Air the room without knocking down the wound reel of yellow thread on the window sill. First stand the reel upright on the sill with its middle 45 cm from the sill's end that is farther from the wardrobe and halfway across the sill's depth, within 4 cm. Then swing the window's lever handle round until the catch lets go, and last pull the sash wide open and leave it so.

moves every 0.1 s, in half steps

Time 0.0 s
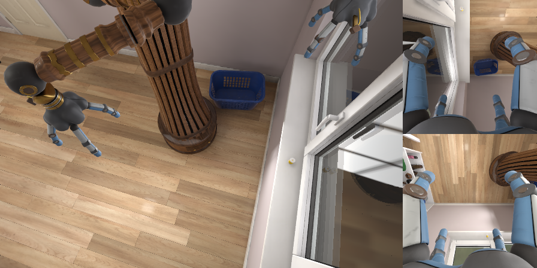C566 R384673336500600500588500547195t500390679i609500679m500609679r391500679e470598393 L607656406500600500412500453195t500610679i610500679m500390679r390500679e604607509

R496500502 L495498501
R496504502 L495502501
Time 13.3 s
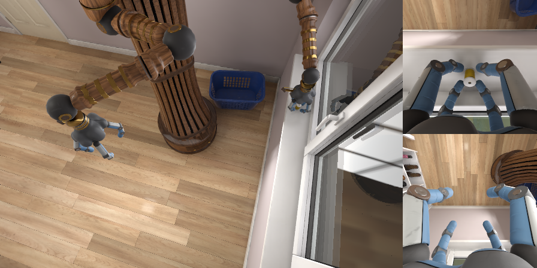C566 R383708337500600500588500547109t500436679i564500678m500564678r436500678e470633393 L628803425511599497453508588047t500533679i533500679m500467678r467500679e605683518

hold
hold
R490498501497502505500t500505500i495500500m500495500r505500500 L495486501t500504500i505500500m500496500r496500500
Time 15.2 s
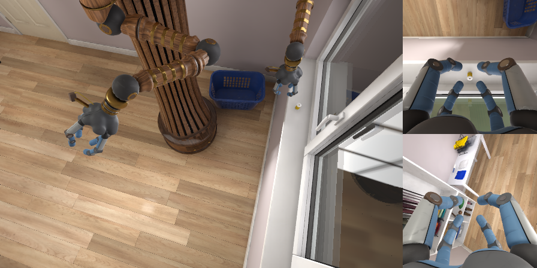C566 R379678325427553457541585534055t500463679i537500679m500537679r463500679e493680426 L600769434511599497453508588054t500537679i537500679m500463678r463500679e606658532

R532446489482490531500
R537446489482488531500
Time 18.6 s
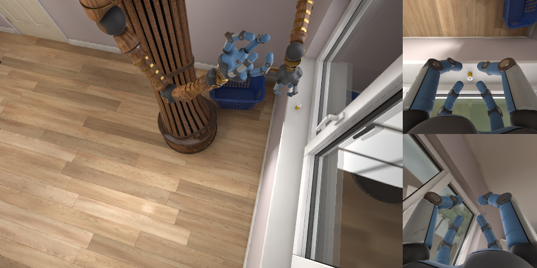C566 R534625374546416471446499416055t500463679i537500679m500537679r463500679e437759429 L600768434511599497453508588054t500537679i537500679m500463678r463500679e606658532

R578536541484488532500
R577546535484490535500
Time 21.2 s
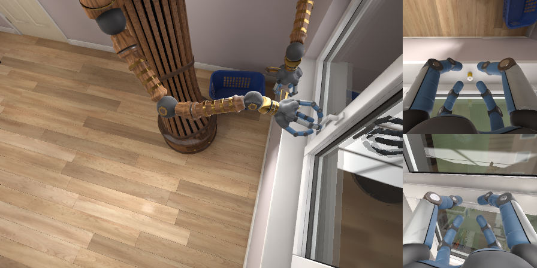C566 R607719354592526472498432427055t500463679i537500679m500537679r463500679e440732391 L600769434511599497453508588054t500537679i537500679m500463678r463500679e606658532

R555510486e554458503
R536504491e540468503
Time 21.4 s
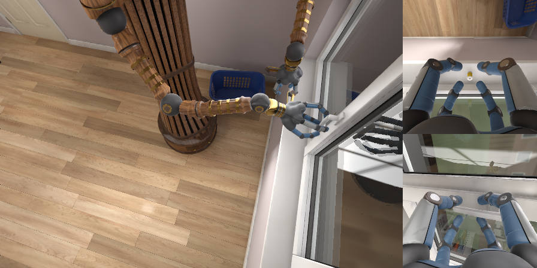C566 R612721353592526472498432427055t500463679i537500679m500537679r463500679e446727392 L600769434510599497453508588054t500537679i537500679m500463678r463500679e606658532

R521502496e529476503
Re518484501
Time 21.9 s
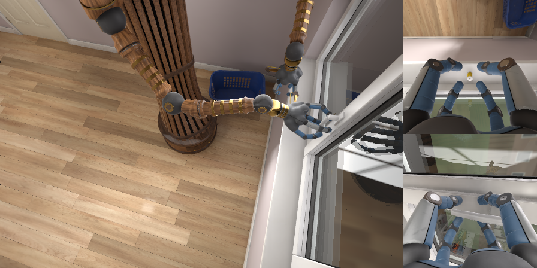C566 R615721352593526472497432427055t500463679i537500679m500537679r463500679e448725392 L600768434511599497453508588054t500537679i537500679m500463678r463500679e606658532

hold
hold
R496496502
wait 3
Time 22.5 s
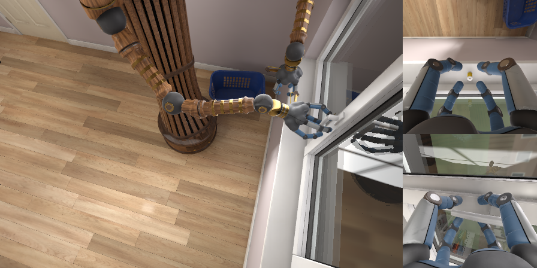C566 R615721352593526472497432427055t500463679i537500679m500537679r463500679e449725392 L600768434511599497453508588054t500537679i537500679m500463678r463500679e606658532

R493496492495500501500
R491496479486500504500
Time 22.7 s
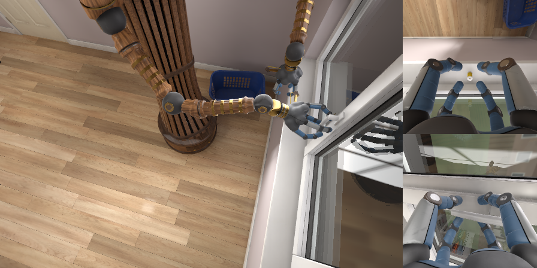C566 R615721352592526472498430428055t500463679i537500679m500537679r463500679e448725392 L600768434511599497453508588054t500537679i537500679m500463678r463500679e606658532

R487494467477500508500
R483490462469500510500
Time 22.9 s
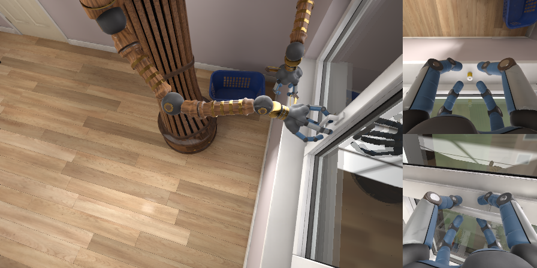C566 R614720349592526470500425434057t500460680i537500679m500537679r463500679e448723390 L600768434511599497453508588054t500537679i537500679m500463678r463500679e606658532

R482488459466502510500t500503499
R482492452463504511500t500508498
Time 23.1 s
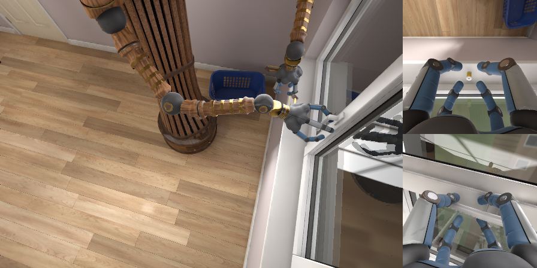C566 R614719349591525468503418443064t500454681i537500679m500537679r463500679e448722389 L600768435511599497453508588054t500537679i537500679m500463678r463500679e606658532

R478492443461504512500t500512497
R474488437461504512500t500514496
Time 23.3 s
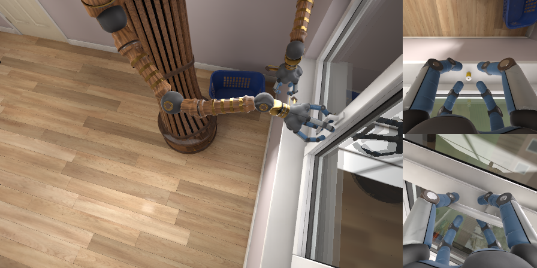C566 R613718347590524464506411454065t500452681i537500679m500537679r463500679e448721388 L600768435510599496453508588054t500537679i537500679m500463678r463500679e606658531

R474484441458502513500t500517495
R476480449458502513500t500518495
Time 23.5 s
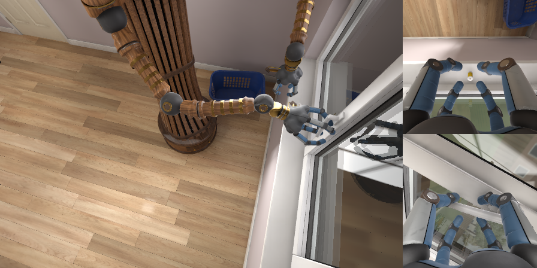C566 R612717342589523461509407466063t500454681i537500679m500537679r463500679e447720387 L600769433510599497454508588054t500537679i537500679m500463678r463500679e606658530

R480476458458502513500t500519494e500472479
R483470465456502512500t500518494
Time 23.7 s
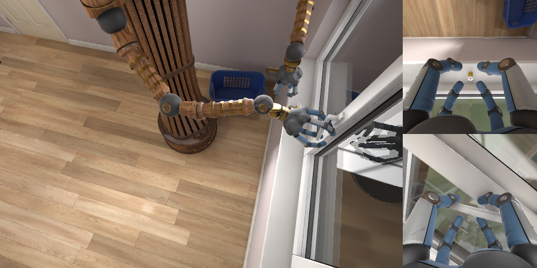C566 R611716340588522458513403478061t500457680i537500679m500537679r463500679e446719385 L600769433510599497454508588054t500537679i537500679m500463678r463500679e606658531

R485466466456502512500t500518494
R484462468456502512500t500519493
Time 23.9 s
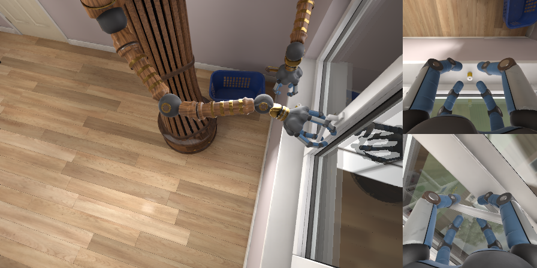C566 R611714339587519455517402491060t500457680i537500679m500537679r463500679e446717384 L600768434510599497453508588054t500537679i537500679m500463678r463500679e606658531

R484458468456500512500t500520493
R485456470459500511500t500521492
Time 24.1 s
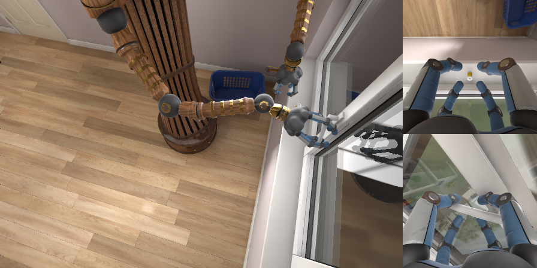C566 R610712337587517453521402505060t500458680i537500679m500537679r463500679e445716383 L600769434510599497453508588054t500537679i537500679m500463678r463500679e606658531

R486454473459500511500t500521492
R486452480456500512500t500521492 L495496501
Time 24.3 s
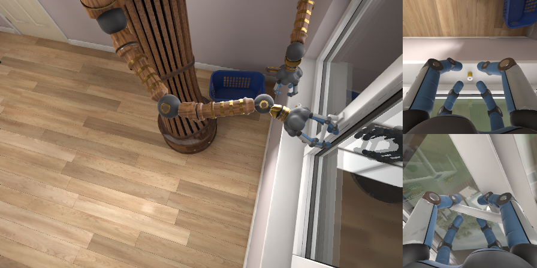C566 R610710335586514451525405517058t500460680i537500679m500537679r463500679e445715382 L600769434510599497453508588054t500537679i537500679m500463678r463500679e606658531

R487448483456500512500t500521492
R489448487457500510500e508466486
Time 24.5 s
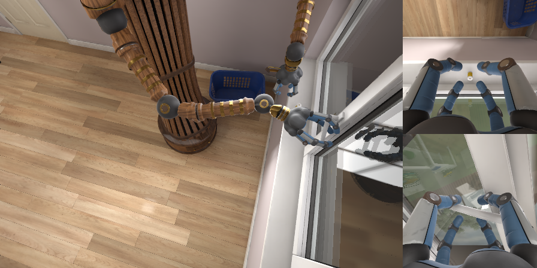C566 R610707334586511449529409530057t500460680i537500679m500537679r463500679e445713380 L600769433510599497453508588054t500537679i537500679m500463678r463500679e606658532

R489446491457500510500t500521491e510466487
R491446495457500510500t500521491e512466488
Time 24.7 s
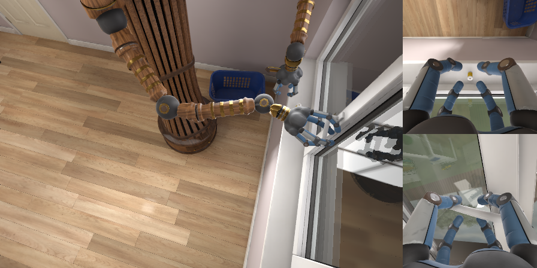C566 R609705333585507448533415542056t500461680i537500679m500537679r463500679e444711379 L600768433510599497453508588054t500537679i537500679m500463678r463500679e606657532

R494446499459500511500
R494448503462500510500
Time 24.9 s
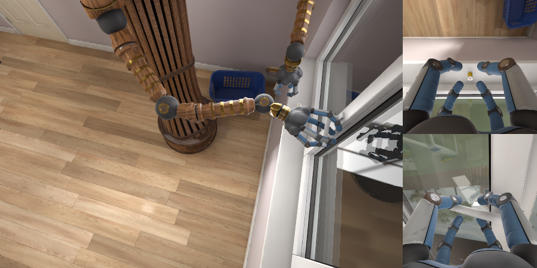C566 R609702333585504447536423552056t500462679i537500679m500537679r463500679e444709378 L600769433510599497453508588054t500537679i537500679m500463678r463500679e606657532

R496452507468500507500
R497462510476498505500
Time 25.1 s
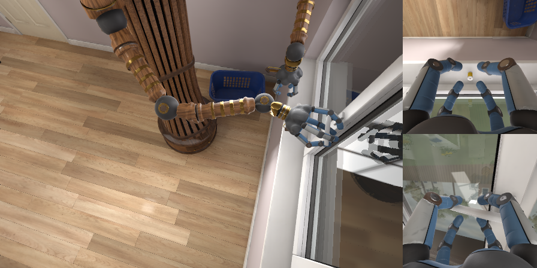C566 R609700333585501447538428559056t500462679i537500679m500537679r463500679e444708377 L600769433510599497453508588054t500537679i537500679m500463678r463500679e606657532

R497472510486498504500t500521491
hold
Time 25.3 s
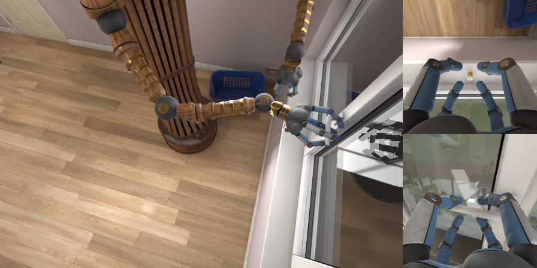C566 R609698333585499447538432563055t500462679i537500679m500537679r463500679e444708377 L600769433510599497453508588054t500537679i537500679m500463678r463500679e606657532

hold
R497488510t500511496i497500500m500497500r503500500
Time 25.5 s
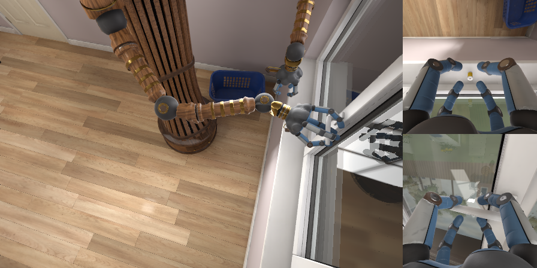C566 R609698333585499447538432563056t500462679i537500679m500537679r463500679e444708377 L600769433510599497453508588054t500537679i537500679m500463678r463500679e606657532

R496496507497500501500t500504499i491500500m500491500r509500500
R497504505500500500500t500501500i488500500m500488500r512500500
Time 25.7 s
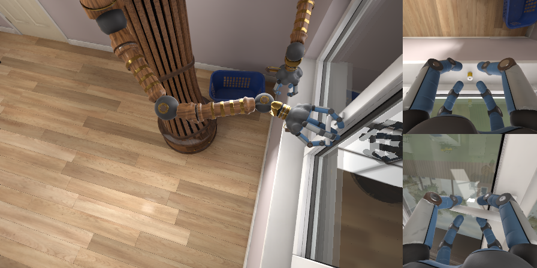C566 R609698333585499447538432563054t500461679i535500679m500535679r465500679e444708377 L600768434510599497453508588054t500537679i537500679m500463678r463500679e606657532

R501514503503500499500i487500500m500487500r513500500
R506518501i487500500m500487500r513500500
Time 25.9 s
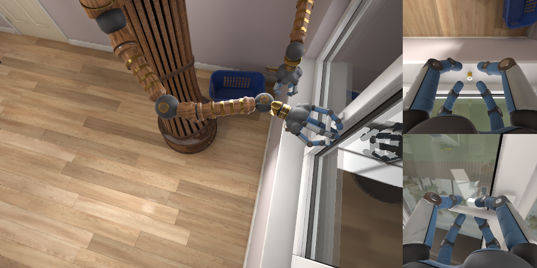C566 R610698333585498447537431562046t500461680i527500679m500527679r473500679e445709378 L600768434511599497453508588054t500537679i537500679m500463678r463500679e606657532

R506518497503500502500t500507498i495500497m500495497r505500497
R504514493t500517493i482500489m500482489r518500489 L498500499
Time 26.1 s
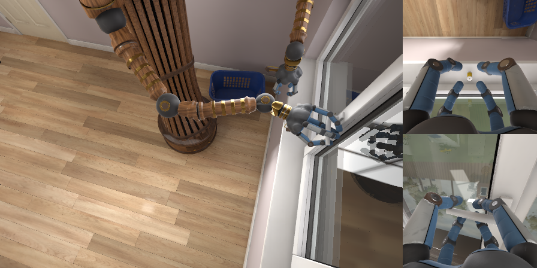C566 R611700334585499447538431561037t500464679i521500679m500521679r479500679e447709379 L600768434511599497453508588054t500537679i537500679m500463678r463500679e606658532

R503506495t500502500i497500500m500497500r503500500
R501500498t500503502i501500503m500501503r499500503
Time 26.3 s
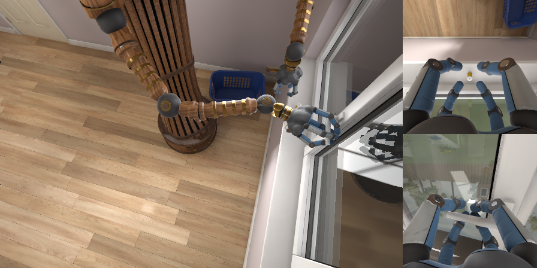C566 R612701333585500447538430561022t500473676i514500674m500514674r486500674e447708380 L600769434510599497453508588054t500537679i537500679m500463678r463500679e606658532

R499496502t500504503i505500505m500505505r495500505
Rt500510501i501500502m500501502r499500502
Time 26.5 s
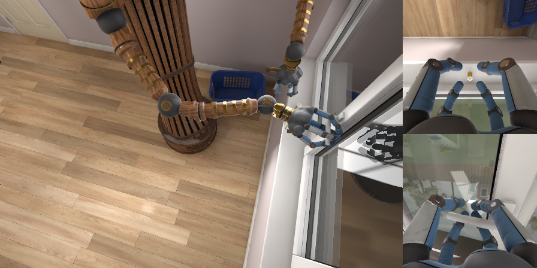C566 R612701332585500447538430561027t500470679i517500678m500517678r483500678e448708380 L600769434510599497453508588054t500537679i537500679m500463678r463500679e606658532

Rt500510500i499500500m500499500r501500500 L497496501
Rt500511493i480500489m500480489r520500489
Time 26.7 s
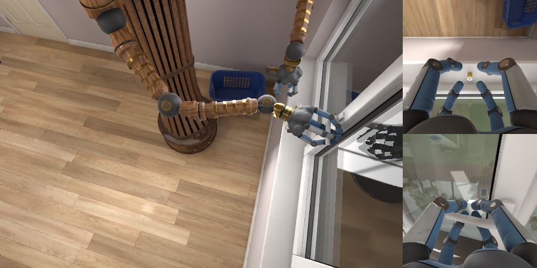C566 R612701333585500447538431561019t500479679i518500679m500518679r483500679e448708380 L600768434511599497453508588054t500537679i537500679m500463678r463500679e606658532

Rt500502500i499500500m500499500r501500500
Rt500502499i497500498m500497498r503500498
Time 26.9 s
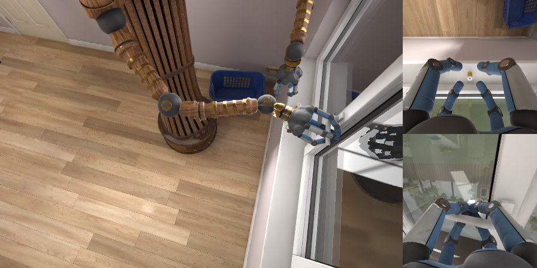C566 R612701333585500447538431561007t500484675i510499675m500511676r490499675e448708380 L600768434511599497453508588054t500537679i537500679m500463678r463500679e606658532

Rt500504499i495501497m500495497r505501497
R493496500t500499502i504501502m500504502r496501502
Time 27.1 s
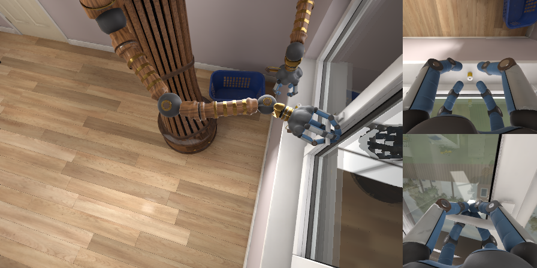C566 R612701332585500447538431561007t500485676i511499675m500512676r489499675e448708380 L600769434510599497453508588054t500537679i537500679m500463678r463500679e606658532

Rt500501500i497501499m500496499r503501499
Rt500504498i493501496m500492496r507501496
Rt500500501i504500502m500503502r496500502
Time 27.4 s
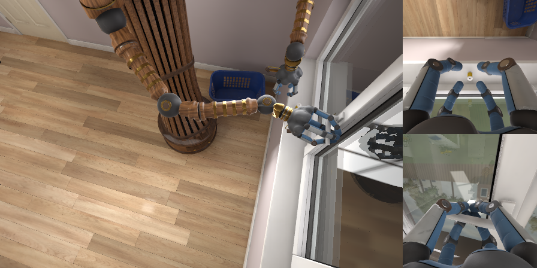C566 R612701332585500447538431561007t500485677i511500676m500512677r489500676e448708380 L600768434511599497453508588054t500537679i537500679m500463678r463500679e606658532

Rm500505502
hold
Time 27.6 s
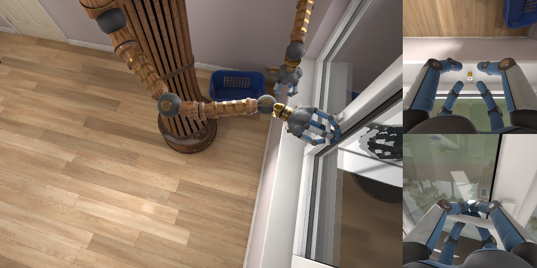C566 R612701332585500447538431561011t500484678i514500678m500514678r486500678e448708380 L600768434511599497453508588054t500537679i537500679m500463678r463500679e606658532

R489496503
R478496506500498500500
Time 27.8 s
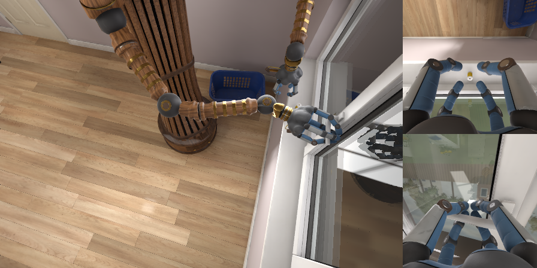C566 R612701333585500447538431561013t500483679i516500679m500516679r484500679e447708379 L600769434510599497453508588054t500537679i537500679m500463678r463500679e606658532

R464498507500494500500
R452496507500492500500
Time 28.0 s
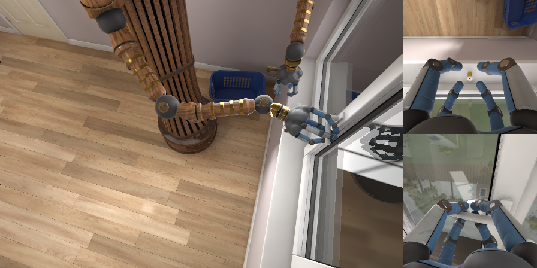C566 R609702333586500449537431562014t500483679i516500679m500517679r483500679e443710377 L600769434510599497453508588054t500537679i537500679m500463678r463500679e606658532

R439496509500492500500e444504470
R424496511500490500500e431504464
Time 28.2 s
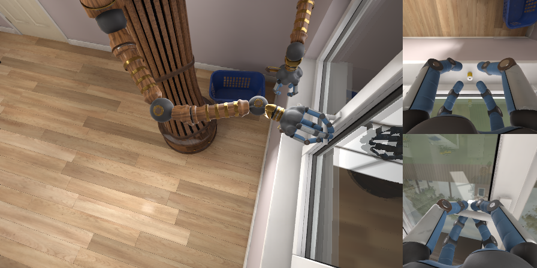C566 R603702334588501452535431563016t500481680i516500679m500517679r481502680e437711374 L600769434510599497453508588054t500537679i537500679m500463678r463500679e606658532

R411494510501488503500t500503498r503498498
R401494507501486503500r504497498 L494496503
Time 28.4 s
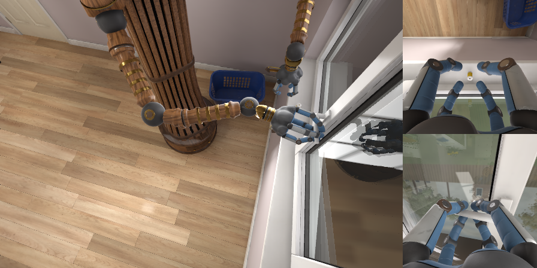C566 R597702336589501454533431564016t500481680i517500679m500517679r481502680e426711370 L600769434510599497453508588054t500537679i537500679m500463678r463500679e606658532

R394496503501486503500t500504498
R392496499500486504500r504497498 L497498501
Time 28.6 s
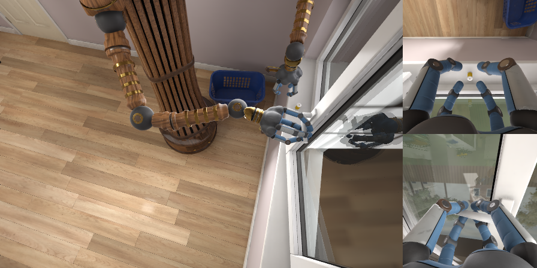C566 R583702336592503460530431565016t500481679i517500679m500517679r482502679e414711366 L599768434510599497453508588054t500537679i537500679m500463678r463500679e606658532

R392496495500484504500t500504498r504496498e388462462
R393496489500484504500e388452465 L497498501
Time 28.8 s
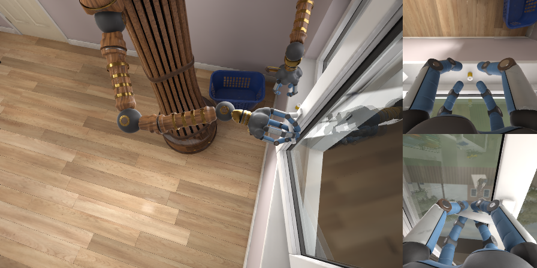C566 R572702336594504465528431567016t500481680i517500679m500517679r482501679e401708362 L600768434510599497453508588054t500537679i537500679m500463678r463500679e606658532

R392496483499486506500t500505498r504496498e392448472
R392496479497486505500t500505498e392444479
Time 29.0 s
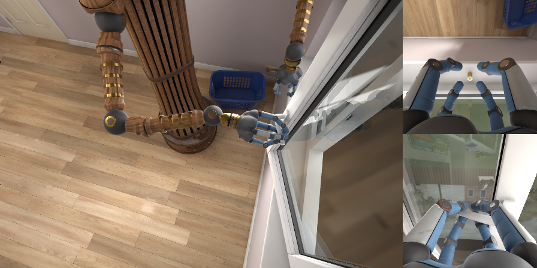C566 R564702335595505469526432568016t500482679i517500679m500517679r482502679e389704359 L600769434510599497453508588054t500537679i537500679m500463678r463500679e606658532

R392496474497486505500r505495498
R393496470499486506500
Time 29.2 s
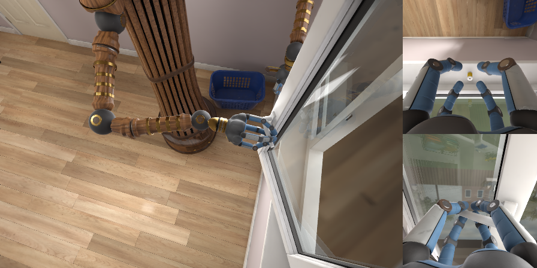C566 R550702333596507475523433571015t500482679i517500679m500517679r482501679e377698357 L600768434510599497453508588054t500537679i537500679m500463678r463500679e606658532

R394496464499486506500t500505497
R396496460497488505500
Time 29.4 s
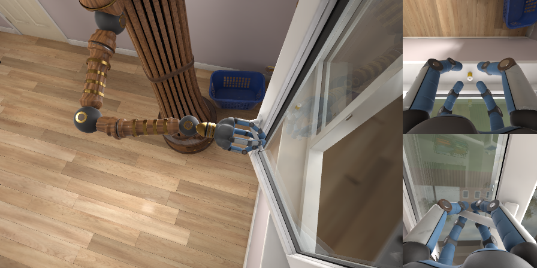C566 R539702329597509479521434572015t500483679i517500679m500517679r482501679e366691357 L599768434510599497453508588054t500537679i537500679m500463678r463500679e606658532

R399496455494488506500r505494497
R401496452494486506500
